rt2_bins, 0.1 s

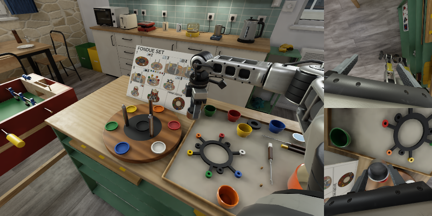R 449 -442 112, 0 0 -100, -84 54 1, 57. L 330 330 287, 0 0 -100, 0 -100 0, 110. Base. Head -34 37. Camera 112 -49 506, 66 -45 -61, -56 -83 0

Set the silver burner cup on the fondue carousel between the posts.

0 139 144 135 128 128 136 147 128 128 128 128 128 128 0 128 128 128 128 128
